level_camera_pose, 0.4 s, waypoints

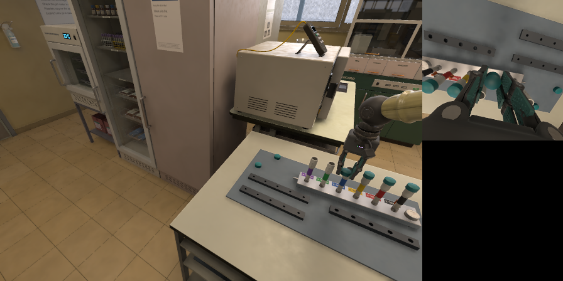R 485 480 525, 1 100 1, -81 0 58, 29. Base. Camera 671, 0 56 83, 100 0 0
R621620381501600501419500558029 B500500500

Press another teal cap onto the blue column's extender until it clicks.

R632619390501600500413501550019
